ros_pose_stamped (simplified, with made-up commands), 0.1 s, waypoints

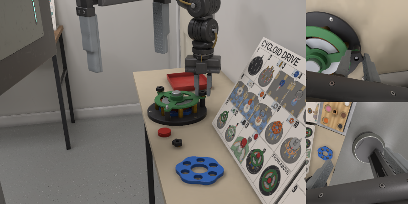R 395 -204 377, 0 0 -100, -65 -76 0, 110. L 506 443 67, 0 0 -100, 99 -16 0, 26. Base. Camera 491 -701 511, -12 91 -38, 99 11 -5
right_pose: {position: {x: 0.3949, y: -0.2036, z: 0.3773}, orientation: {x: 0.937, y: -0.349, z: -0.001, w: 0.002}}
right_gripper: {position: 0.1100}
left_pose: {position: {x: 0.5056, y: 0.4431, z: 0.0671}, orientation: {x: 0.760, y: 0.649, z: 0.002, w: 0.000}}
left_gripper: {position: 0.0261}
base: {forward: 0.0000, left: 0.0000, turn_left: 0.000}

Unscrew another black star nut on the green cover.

right_pose: {position: {x: 0.3948, y: -0.2035, z: 0.3777}, orientation: {x: 0.937, y: -0.350, z: 0.000, w: 0.002}}
left_pose: {position: {x: 0.5044, y: 0.4426, z: 0.0675}, orientation: {x: 0.657, y: 0.754, z: 0.002, w: 0.000}}
left_gripper: {position: 0.0000}
base: {forward: 0.0001, left: 0.0000, turn_left: -0.001}
